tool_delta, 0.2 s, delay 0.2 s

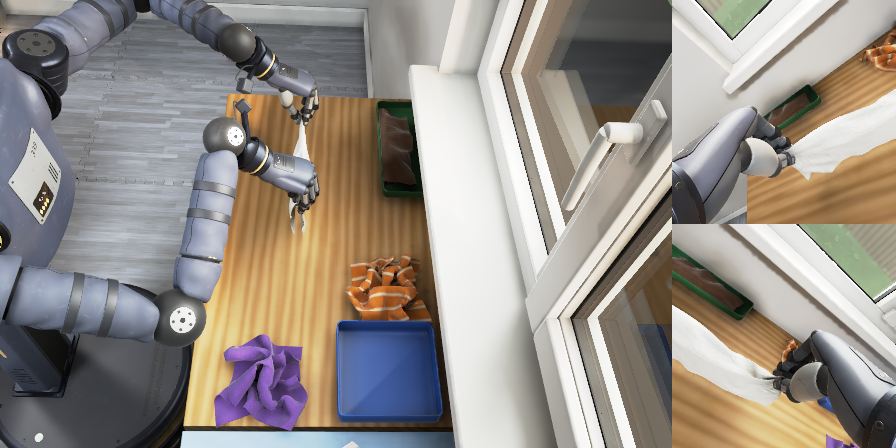R -18 939 757, 14 99 3, 99 -14 1, 0, tips 14 37 125, 21 50 125, 4 49 126, -12 47 122, -27 49 109. L -21 938 973, 15 99 -3, -99 15 -1, 0, tips 15 -37 125, 21 -50 126, 5 -47 125, -12 -47 122, -27 -49 110. Base. Camera 1846, 4 80 59, 100 -5 0

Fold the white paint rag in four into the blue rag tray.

R499490522496501499501t506541478i497477488m501489493r500500500l500501500 L500509523504501499501t506459477i497524488m499511494r500499500l500500500 B500500500
